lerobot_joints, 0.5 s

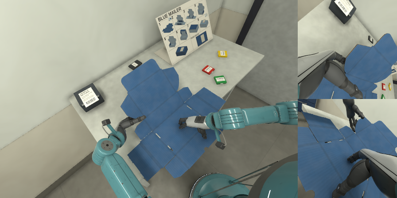R joints 30 15 -55 110 6 -83 41, 419 -20 18, -2 -1 -100, 95 31 -3, 96, tips 15 -12 123, 21 105 125, 4 106 125. L joints 47 16 -14 53 72 -69 55, 617 134 98, -5 -99 -16, -68 -9 73, 96, tips 15 12 123, 21 -102 125, 4 -106 125. Torso joints 360. Base. Camera 319 256 675, 48 -32 -82, -66 -75 -10
{"right_j1.pos": 29.6, "right_j2.pos": 15.3, "right_j3.pos": -55.0, "right_j4.pos": 109.5, "right_j5.pos": 6.5, "right_j6.pos": -83.0, "right_j7.pos": 40.9, "right_grip.pos": 100, "right_thumb_x.pos": 14.7, "right_thumb_y.pos": -12.3, "right_thumb_z.pos": 123.0, "right_index_x.pos": 21.0, "right_index_y.pos": 104.6, "right_index_z.pos": 124.6, "right_middle_x.pos": 4.1, "right_middle_y.pos": 105.6, "right_middle_z.pos": 124.9, "left_j1.pos": 46.6, "left_j2.pos": 15.7, "left_j3.pos": -13.9, "left_j4.pos": 53.4, "left_j5.pos": 71.8, "left_j6.pos": -69.0, "left_j7.pos": 55.5, "left_grip.pos": 100, "left_thumb_x.pos": 15.1, "left_thumb_y.pos": 12.3, "left_thumb_z.pos": 123.0, "left_index_x.pos": 21.3, "left_index_y.pos": -101.8, "left_index_z.pos": 125.5, "left_middle_x.pos": 4.1, "left_middle_y.pos": -105.7, "left_middle_z.pos": 125.2, "t1.pos": 359.9, "forward.pos": 0.0, "left.pos": 0.0, "turn_left.pos": 0.0}

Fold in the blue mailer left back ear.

{"right_j1.pos": 30.1, "right_j2.pos": 14.8, "right_j3.pos": -54.8, "right_j4.pos": 107.4, "right_j5.pos": 8.8, "right_j6.pos": -83.3, "right_j7.pos": 40.0, "right_grip.pos": 100, "right_thumb_x.pos": 15.0, "right_thumb_y.pos": -12.0, "right_thumb_z.pos": 123.1, "right_index_x.pos": 21.2, "right_index_y.pos": 105.6, "right_index_z.pos": 124.3, "right_middle_x.pos": 5.2, "right_middle_y.pos": 109.9, "right_middle_z.pos": 125.8, "left_j1.pos": 47.3, "left_j2.pos": 15.8, "left_j3.pos": -13.6, "left_j4.pos": 49.7, "left_j5.pos": 71.7, "left_j6.pos": -67.7, "left_j7.pos": 53.1, "left_grip.pos": 100, "left_thumb_x.pos": 15.1, "left_thumb_y.pos": 12.0, "left_thumb_z.pos": 123.1, "left_index_x.pos": 21.2, "left_index_y.pos": -105.4, "left_index_z.pos": 124.6, "left_middle_x.pos": 4.3, "left_middle_y.pos": -106.0, "left_middle_z.pos": 125.2, "t1.pos": 359.5, "forward.pos": 0.3, "left.pos": 0.0, "turn_left.pos": 0.0}
